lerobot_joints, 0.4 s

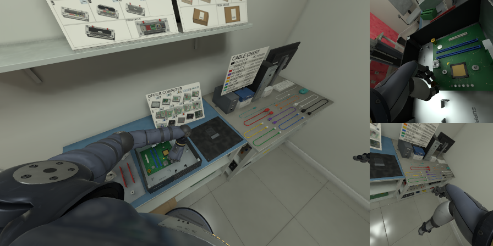R joints 82 102 -73 129 -101 64 -149, 409 -410 433, 0 0 -100, 100 0 0, 96, tips 15 -12 123, 21 106 124, 4 106 125, -13 107 122, -28 104 102. L joints 41 28 -70 73 65 -99 -153, 420 211 45, 12 -3 -99, 96 -25 12, 15, tips 24 -32 123, 23 -65 125, 5 -59 124, -10 -42 58, -22 -41 53. Torso joints 881. Base. Camera 122 28 788, 60 24 -76, 37 -93 0
{"right_j1.pos": 81.7, "right_j2.pos": 101.6, "right_j3.pos": -72.7, "right_j4.pos": 129.0, "right_j5.pos": -101.3, "right_j6.pos": 63.6, "right_j7.pos": -148.6, "right_grip.pos": 100, "right_thumb_x.pos": 15.0, "right_thumb_y.pos": -12.0, "right_thumb_z.pos": 123.1, "right_index_x.pos": 21.1, "right_index_y.pos": 105.6, "right_index_z.pos": 124.2, "right_middle_x.pos": 4.0, "right_middle_y.pos": 106.3, "right_middle_z.pos": 125.3, "right_ring_x.pos": -12.5, "right_ring_y.pos": 106.7, "right_ring_z.pos": 121.6, "right_little_x.pos": -28.2, "right_little_y.pos": 104.4, "right_little_z.pos": 102.2, "left_j1.pos": 40.8, "left_j2.pos": 28.2, "left_j3.pos": -70.1, "left_j4.pos": 72.6, "left_j5.pos": 64.7, "left_j6.pos": -98.7, "left_j7.pos": -152.6, "left_grip.pos": 16, "left_thumb_x.pos": 23.9, "left_thumb_y.pos": -32.0, "left_thumb_z.pos": 123.3, "left_index_x.pos": 22.7, "left_index_y.pos": -65.2, "left_index_z.pos": 125.3, "left_middle_x.pos": 5.0, "left_middle_y.pos": -59.4, "left_middle_z.pos": 124.2, "left_ring_x.pos": -9.7, "left_ring_y.pos": -41.8, "left_ring_z.pos": 57.7, "left_little_x.pos": -21.9, "left_little_y.pos": -40.9, "left_little_z.pos": 52.5, "t1.pos": 880.6, "forward.pos": 0.0, "left.pos": 0.0, "turn_left.pos": 0.0}

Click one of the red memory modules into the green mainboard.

{"right_j1.pos": 81.8, "right_j2.pos": 101.6, "right_j3.pos": -72.5, "right_j4.pos": 129.0, "right_j5.pos": -101.2, "right_j6.pos": 63.9, "right_j7.pos": -148.6, "right_grip.pos": 100, "right_thumb_x.pos": 14.9, "right_thumb_y.pos": -12.0, "right_thumb_z.pos": 123.1, "right_index_x.pos": 21.1, "right_index_y.pos": 105.6, "right_index_z.pos": 124.3, "right_middle_x.pos": 3.9, "right_middle_y.pos": 106.3, "right_middle_z.pos": 125.3, "right_ring_x.pos": -12.6, "right_ring_y.pos": 106.7, "right_ring_z.pos": 121.6, "right_little_x.pos": -28.2, "right_little_y.pos": 104.3, "right_little_z.pos": 102.2, "left_j1.pos": 45.2, "left_j2.pos": 32.2, "left_j3.pos": -72.0, "left_j4.pos": 81.3, "left_j5.pos": 70.4, "left_j6.pos": -102.2, "left_j7.pos": -147.3, "left_grip.pos": 25, "left_thumb_x.pos": 15.9, "left_thumb_y.pos": -27.6, "left_thumb_z.pos": 124.1, "left_index_x.pos": 23.7, "left_index_y.pos": -66.2, "left_index_z.pos": 125.3, "left_middle_x.pos": 6.6, "left_middle_y.pos": -66.2, "left_middle_z.pos": 125.0, "left_ring_x.pos": -9.7, "left_ring_y.pos": -40.7, "left_ring_z.pos": 61.2, "left_little_x.pos": -21.3, "left_little_y.pos": -39.4, "left_little_z.pos": 57.9, "t1.pos": 879.4, "forward.pos": -0.1, "left.pos": 0.0, "turn_left.pos": 0.0}
